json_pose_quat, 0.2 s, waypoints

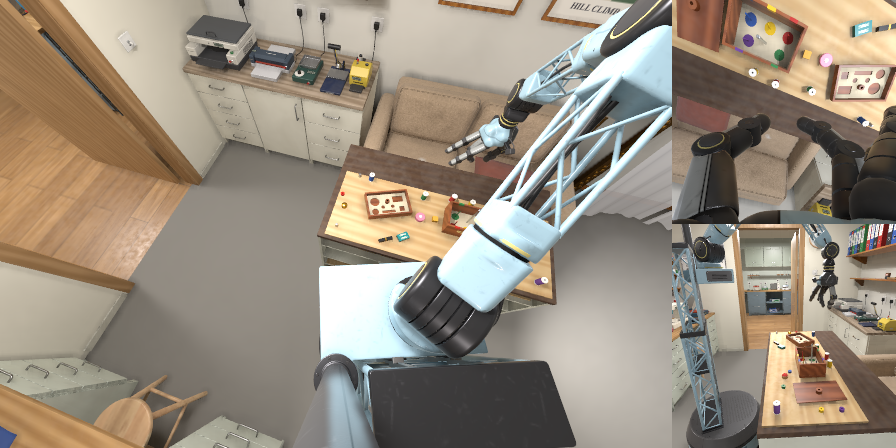R 646 -405 362, 0 0 -100, 0 100 0, 35, tips 0 -31 176, 30 125 156, 0 28 178, -30 125 156. Camera 1 200 1159, 43 -2 -90, -5 -100 0
{"arm": {"position": [0.646, -0.405, 0.362], "rotation": [0.000, 0.000, 1.000, 0.000], "gripper": 0.035, "thumb": [0.000, -0.031, 0.176], "index": [0.030, 0.125, 0.156], "middle": [0.000, 0.028, 0.178], "ring": [-0.030, 0.125, 0.156]}}

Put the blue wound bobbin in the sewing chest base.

{"arm": {"position": [0.643, -0.404, 0.361], "rotation": [0.000, 0.007, 1.000, 0.001], "thumb": [0.000, -0.030, 0.176], "middle": [0.000, 0.029, 0.178]}}
